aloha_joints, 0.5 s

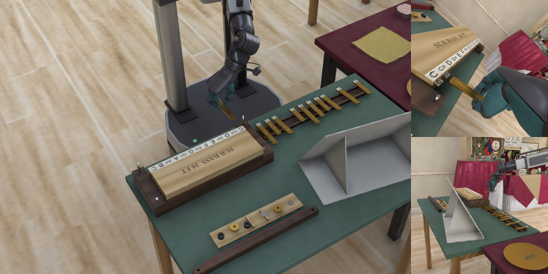R joints 22 76 52 -37 -66 80, 543 -301 115, -1 1 -100, 1 -100 -1, 13, tips 15 34 121, 23 62 122, 6 63 122, -8 28 64, -17 31 56. Torso joints 696. Base. Camera 1743 -938 1334, -64 30 -71, 48 87 -7
[0.382, 1.325, 0.052, -0.648, -1.148, 1.398, 0.14, 0.015, 0.034, 0.121, 0.023, 0.062, 0.122, 0.006, 0.063, 0.122, -0.008, 0.028, 0.064, -0.017, 0.031, 0.056, 0.696, 0.000, 0.000, 0.000]

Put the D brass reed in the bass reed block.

[0.458, 1.276, 0.080, -0.663, -1.063, 1.373, 0.00, 0.015, 0.046, 0.117, 0.022, 0.056, 0.121, 0.006, 0.056, 0.120, -0.008, 0.029, 0.062, -0.017, 0.031, 0.057, 0.696, 0.000, 0.000, 0.000]
